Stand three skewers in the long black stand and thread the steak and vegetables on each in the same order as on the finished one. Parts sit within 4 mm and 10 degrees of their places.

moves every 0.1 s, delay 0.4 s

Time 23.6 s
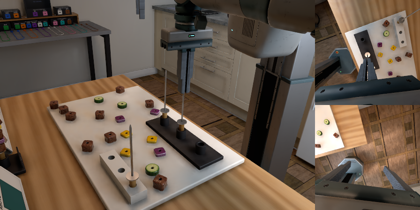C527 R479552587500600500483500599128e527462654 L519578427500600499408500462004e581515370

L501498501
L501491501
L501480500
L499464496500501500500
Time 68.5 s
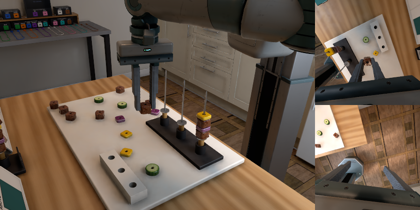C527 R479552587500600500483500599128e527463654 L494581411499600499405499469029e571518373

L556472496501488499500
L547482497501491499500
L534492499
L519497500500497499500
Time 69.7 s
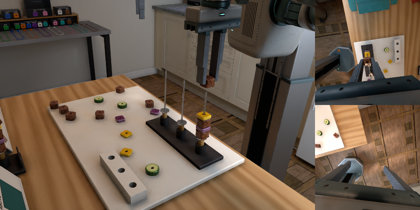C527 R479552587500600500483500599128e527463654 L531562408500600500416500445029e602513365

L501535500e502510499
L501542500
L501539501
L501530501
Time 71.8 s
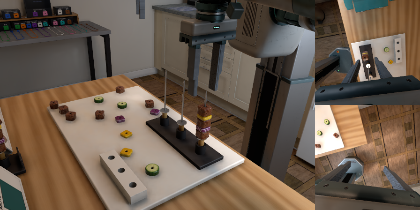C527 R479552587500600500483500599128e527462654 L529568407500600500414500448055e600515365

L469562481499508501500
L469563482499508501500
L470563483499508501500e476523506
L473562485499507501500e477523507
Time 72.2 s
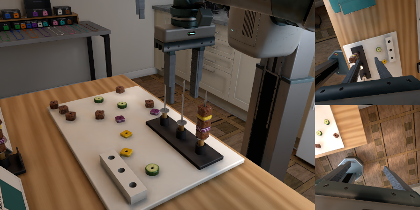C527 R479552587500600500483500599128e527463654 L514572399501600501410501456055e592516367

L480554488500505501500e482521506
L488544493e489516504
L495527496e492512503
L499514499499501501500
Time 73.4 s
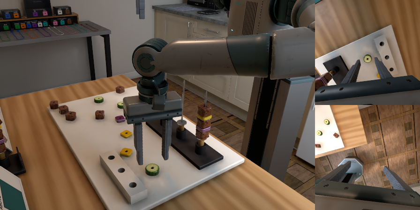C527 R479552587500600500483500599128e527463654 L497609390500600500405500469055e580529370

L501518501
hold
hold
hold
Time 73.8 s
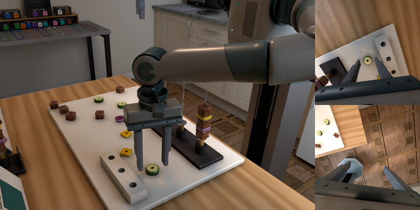C527 R479552587500600500483500599128e527463654 L497613390500600500405500469055e579531370

L501499500
hold
L501499500500500500479
hold
hold
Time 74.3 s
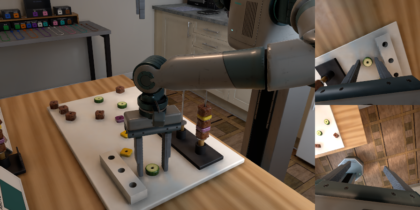C527 R479552587500600500483500599128e527463654 L498618390500600500405500469055e579534370

hold
L501492501
L503479502
L508462504
L515447508
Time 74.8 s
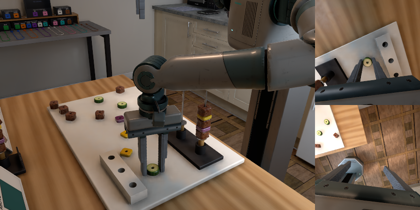C527 R479552587500600500483500599128e527463654 L498618390500600500405500469036e579534370

L522438512e517474493
L526433515e519473494
L528432515e519471495
L529432516
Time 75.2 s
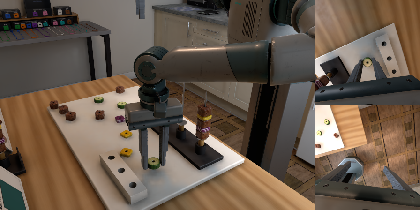C527 R479552587500600500483500599128e527463654 L499611391500600500405500469036e580532370

L530432516
L532433517
L537441520
L544454525
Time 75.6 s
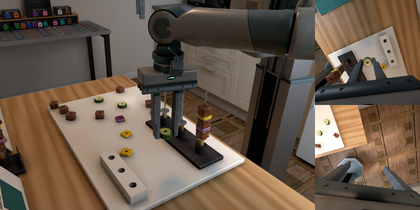C527 R479552587500600500483500599128e527462654 L507590395499600500405499469036e587523367

L547470526
L544484524
L534494518
L520499511
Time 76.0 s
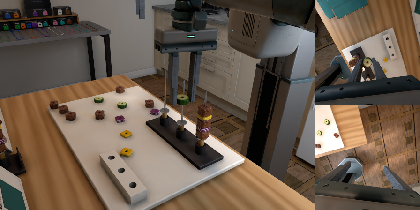C527 R479552587500600500483500599128e527463654 L517570401499600500405499469036e593516366

hold
L503500502
hold
hold
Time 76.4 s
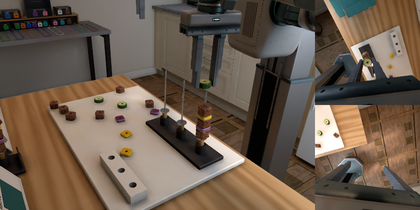C527 R479552587500600500483500599128e527463654 L530564407499600499405499469036e601514365

L502504501
L501509501
L501515501e502502499
L501518500
L501524500
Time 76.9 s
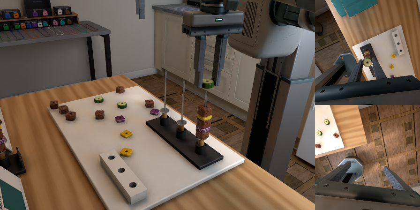C527 R479552587500600500483500599128e527463654 L531564408500600500405500469036e602514365

L501528500
L501526501
L501520500
L501511501
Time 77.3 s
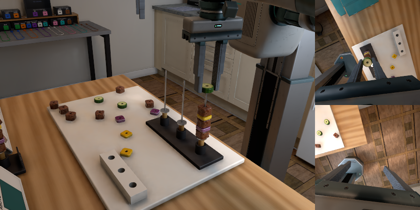C527 R479552587500600500483500599128e527462654 L531568408500600500405500469036e603515365

hold
hold
hold
L501499500500500500516
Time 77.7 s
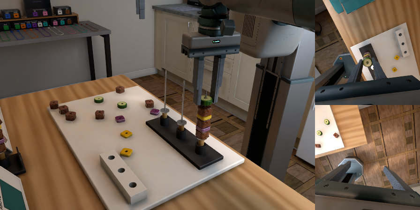C527 R479552587500600500483500599128e527462654 L531577408500600500405500469036e603518364

L501497500
L501490500
L501480501
L501467501
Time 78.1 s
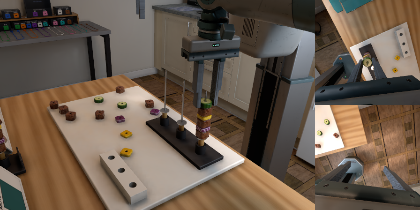C527 R479552587500600500483500599128e527462654 L531578408500600500405500469036e603519364

L501459501
L501459501
L501467501
L501479500
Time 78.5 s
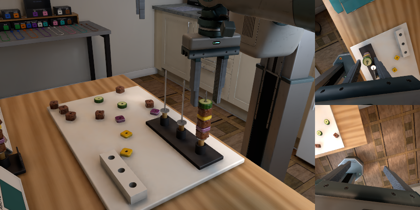C527 R479552587500600500483500599128e527462654 L531576408500600500405500469052e603518364

L501489500
hold
hold
hold
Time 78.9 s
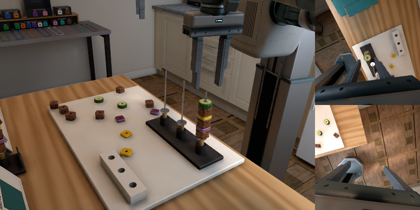C527 R479552587500600500483500599128e527462654 L531564408500600500405500469052e602514365

hold
B502494499
B505484497
B509471495
B512460493
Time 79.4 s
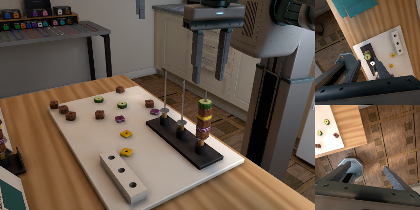C527 R479552587500600500483500599128e527462654 L531561408500600500405500469052e602513365

B515451491
B517444490
B519439489
B519436489
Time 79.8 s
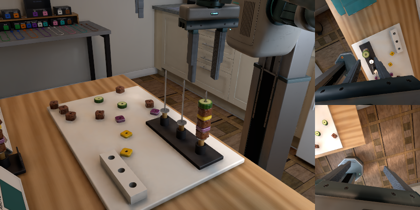C527 R477552592500600501484499599128e524463660 L527562413500600501405500470052e597513370

B519436488
B518438488
B517443489
B515450491
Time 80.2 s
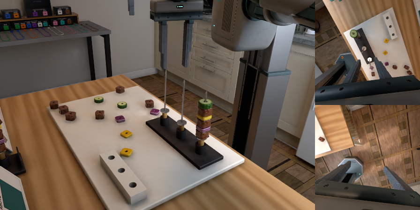C527 R464552617500600500487500599128e514463682 L510561436500600500404500473052e578513391

B513458492
B510468494
B506480496
B503492499
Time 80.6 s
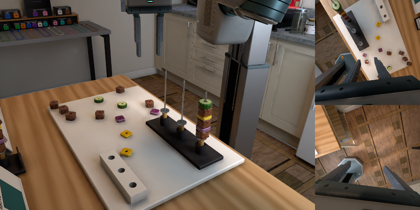C527 R452552645500600500490500599128e504462708 L491561463501600500403500476052e559513414

hold
hold
hold
hold
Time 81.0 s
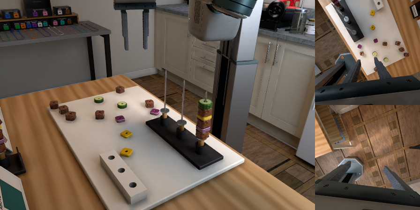C527 R445553661501600500492500600128e499462723 L481561478501600500402501478052e548513428

hold
hold
hold
hold
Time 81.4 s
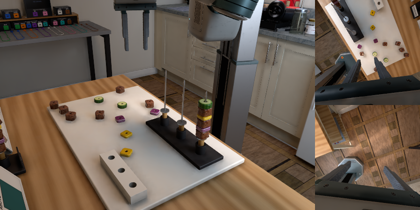C527 R446552659500600500492500600128e499462723 L482561476500600500403500478052e548513428

L507511502500499500497
L512525506
L517544508500498500500
L519557509500498500500
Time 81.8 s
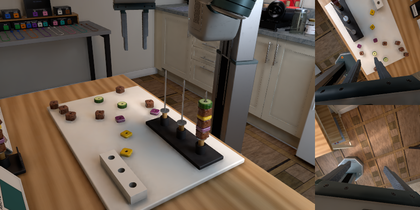C527 R445552660500600500492500600128e499462723 L481561477500600500402500478052e548513428

L520567509500497500500
L519571509500497500500
L518572509500497501500e510523498
L516570508500497501500e507520499
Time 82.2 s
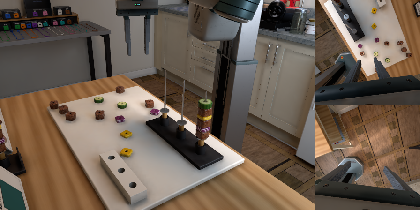C527 R445552660500600500492500600128e499462723 L484568478501600500403500477049e550516427

L513560506
L509547504501498500500
L505528502
L502514501
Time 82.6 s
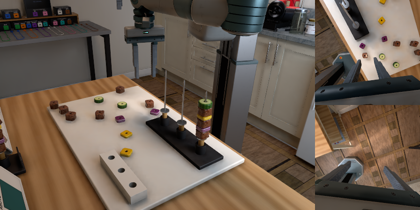C527 R445552660500600500492500600128e499462723 L490590481501600499404501473049e554524426

L501504501
hold
hold
hold
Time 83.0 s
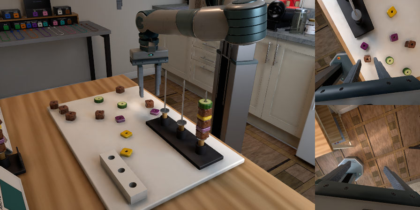C527 R445552660500600500492500600128e499462723 L493608482501600500404501471049e555529426

L501506500
L501513500
L501518500
L501518500
L501512500
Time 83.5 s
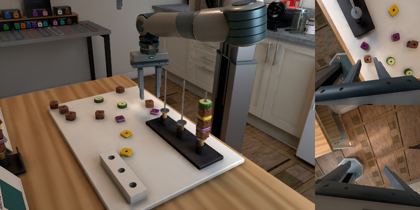C527 R445552660500600500492500600128e499462723 L493609483501600500404501471049e555529426

hold
hold
hold
L500499501500500500479
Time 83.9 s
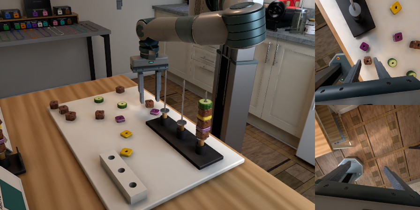C527 R445552660500600500492500600128e499462723 L493614483501600500404501471049e555531426

hold
hold
L501499500
L501497500
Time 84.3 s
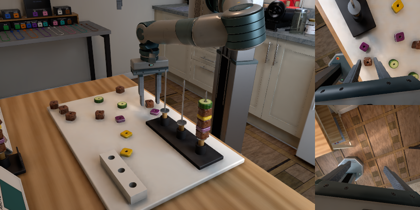C527 R445552660500600500492500600128e499462723 L493616482501600500404501471049e555532426

L502486499
L503472496
L506455490500498501500
L509443483500495500500
L512435478500494500500
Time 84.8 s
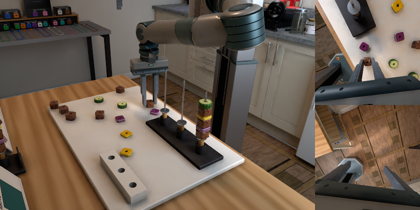C527 R445552660500600500492500600128e499462723 L493615483501600500404501471030e554532426

L513433475500493500500
L514432474500493500500
L514432472500493500500
L515433470499494499500
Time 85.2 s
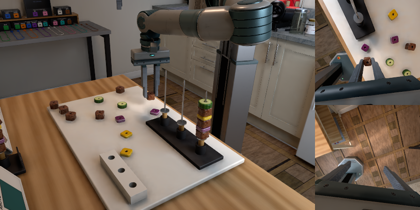C527 R445552660500600500492500600128e499462723 L494604480500600500405500469030e559528425

L517437466499494499500
L521448459499493499500
L525460450500493500500
L529476442500493500500
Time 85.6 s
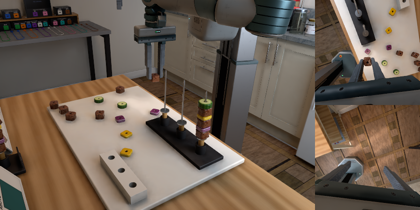C527 R445552660500600500492500600128e499462723 L498585473500600501407500463030e569523425

L531489437500493500500
L532497435499493499500
L531500436499494499500e535510506
Re499503499 L527501445499495499500e527510506
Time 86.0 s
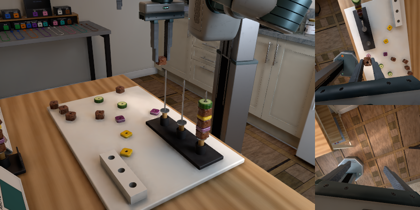C527 R445552660500600500492500600128e498462723 L504564459500600500411500455030e578521425

L521500457499496500500
L513500474
hold
hold
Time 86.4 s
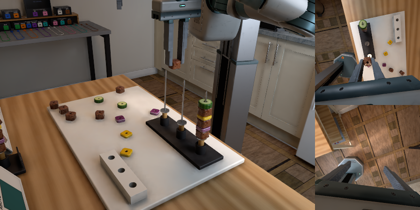C527 R445552660500600500492500600128e499462723 L512561440500600501414501449030e593523427

L501499500
hold
hold
hold
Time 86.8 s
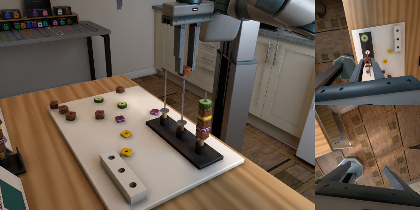C527 R445552660500600500492500600128e499463723 L519562427500600501416501445030e598525428

hold
hold
L500498502
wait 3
L501499501
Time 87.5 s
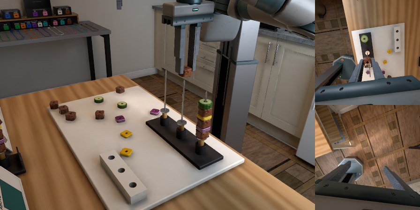C527 R445552660500600500492500600128e499463723 L519562426500600500416500445030e598525428

hold
L501502501
L501508502
L501514502
L501520502
L501528501
L501538501
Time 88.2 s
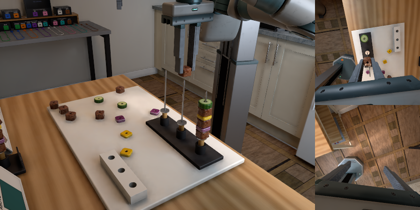C527 R445552660500600500492500600128e499463723 L519562426500600500416500445030e598525428

L501548500
L501554501
Re498500499 L501556501e507505502
L501555501
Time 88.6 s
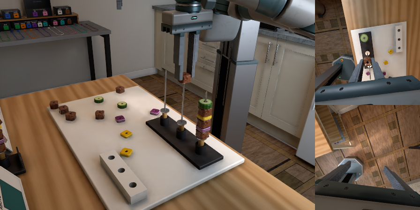C527 R445552660500600500492500600128e499463723 L519568427500600500416500445030e600526429

L501547501
L501535501
L501521501
L501510501
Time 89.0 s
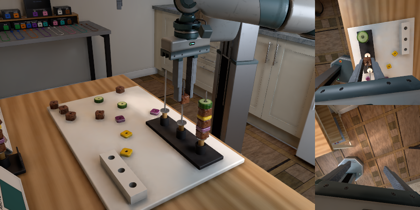C527 R445552660500600500492500600128e499463723 L519585427501600500416501445030e603527430

hold
hold
hold
L500498501500500500520
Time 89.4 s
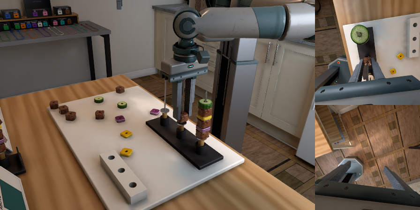C527 R445552660500600500492500600128e498463723 L519598427501600500416501445030e603527430

L500495501
L500486501
L500474503
L497459510500497500500
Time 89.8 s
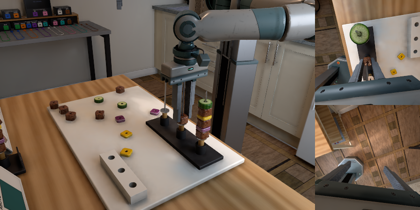C527 R445552660500600500492500600128e498463723 L519599427500600500416500445030e604527430

L492447519500493500500
L488441528500489500500
L485440533500488500500
L482445539500487500500
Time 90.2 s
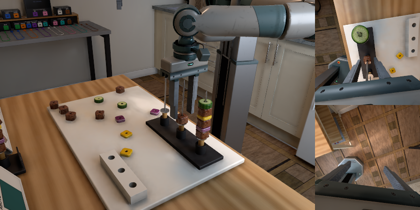C527 R445552660500600500492500600128e498463723 L518595427500600500416500445050e603527430

L480452545500487499500
L476465552500487499500
L474480557500487500500e452488494
L473500559500487500500e454488496
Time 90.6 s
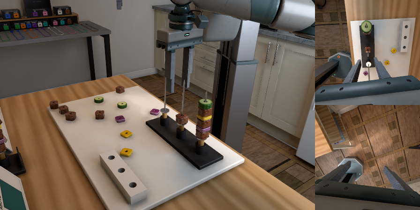C527 R445552660500600500492500600128e498463723 L514576435500600500423500436050e599526428

L475518556501487500500
L480537547501487500500
L485551535501487500500
L491562523501487500500
